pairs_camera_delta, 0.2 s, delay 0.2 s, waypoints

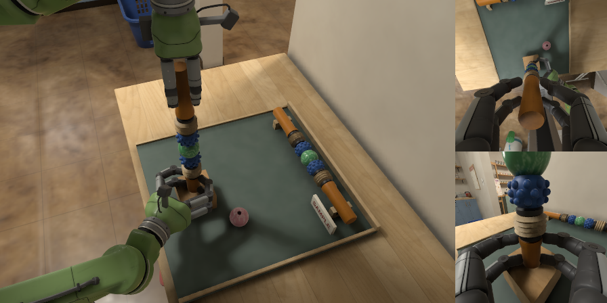R -73 58 795, 41 -59 69, 91 33 -27, 28, tips 18 -22 129, 18 22 129, -18 20 129, -18 -20 129. L -75 -102 598, -1 64 76, 17 76 -63, 28, tips 19 22 146, 18 -22 147, -18 -21 147, -18 22 146. Base. Camera 731, 1 -65 -76

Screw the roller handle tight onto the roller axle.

R: position x=+0 y=+1 z=-1 grip=-15 thumb thumb_x=+0 thumb_y=+8 thumb_z=-4 index index_x=+0 index_y=-14 index_z=-7 middle middle_x=+0 middle_y=-11 middle_z=-5 ring ring_x=+0 ring_y=+12 ring_z=-7 | L: position x=+0 y=+1 z=+1 rotation rx=+0.0 ry=+0.4 rz=+0.4 grip=-10 thumb thumb_x=+0 thumb_y=-5 thumb_z=+0 index index_x=+0 index_y=+6 index_z=+0 middle middle_x=+0 middle_y=+5 middle_z=+0 ring ring_x=+0 ring_y=-4 ring_z=+0 | base forward=+1 left=+0 turn_left=+0.0
